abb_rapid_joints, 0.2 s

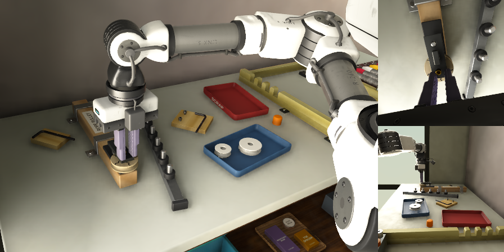R joints 37 104 -86 114 -76 88 -107, 655 162 82, 2 1 -100, 7 -100 -1, 15. Torso joints 589. Camera 110 375 505, 71 -47 -52, -51 -86 6
MoveAbsJ [37.3,103.8,-85.6,114.3,-76.5,87.5,-106.5], vmax, fine, tool0;
g_MoveTo 14.7;
Set_torso [588.5];

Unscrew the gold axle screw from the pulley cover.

MoveAbsJ [36.4,104.6,-85.9,114.7,-75.7,87.4,-99.9], vmax, fine, tool0;
g_MoveTo 14.3;
